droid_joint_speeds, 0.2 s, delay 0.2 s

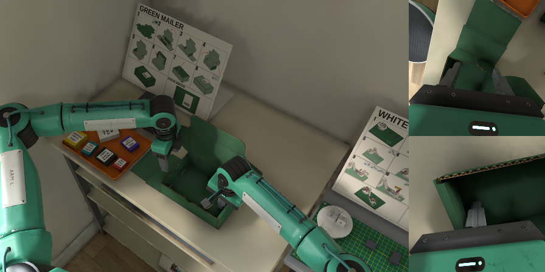R joints 88 5 -94 81 91 -77 74, 584 118 816, -1 15 -99, -1 99 15, 0. L joints 108 55 -107 103 101 -85 -27, 578 310 909, 0 -3 -100, 96 28 0, 68. Torso joints 508. Base. Camera 81 -187 1896, 50 37 -78, 59 -81 0

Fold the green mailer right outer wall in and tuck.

[-0.01, 0.20, 0.01, 0.17, -0.02, -0.01, -0.03, 1.00, 0.00, 0.18, -0.01, 0.01, -0.07, -0.06, 1.29, 0.39, 0.000, 0.000, 0.000, 0.00]
